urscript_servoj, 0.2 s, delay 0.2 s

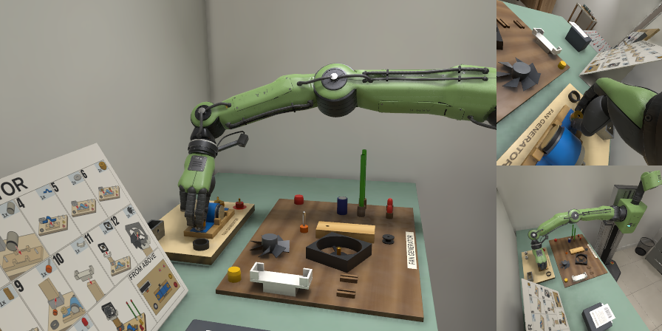R joints -52 100 30 68 81, 341 -727 58, 3 -8 -100, 94 34 0, 14, tips 16 32 124, 19 63 125, 3 58 125, -10 42 56. Torso joints 608. Base. Camera 1083 -176 428, -83 -48 -27, -49 87 -3
servoj([-0.9054, 1.7486, 0.5181, 1.1925, 1.4189])
rq_move(219)
set_thumb([0.016, 0.032, 0.124])
set_index([0.019, 0.063, 0.125])
set_middle([0.003, 0.058, 0.125])
set_ring([-0.010, 0.042, 0.056])
set_torso([0.608])
set_base([0.000, 0.000, 0.0000])

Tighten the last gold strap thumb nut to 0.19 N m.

servoj([-0.9140, 1.7530, 0.5108, 1.1690, 1.5961])
rq_move(254)
set_thumb([0.023, 0.080, 0.093])
set_index([0.020, 0.035, 0.112])
set_middle([0.004, 0.037, 0.111])
set_ring([-0.010, 0.043, 0.055])
set_base([0.000, 0.000, 0.0001])
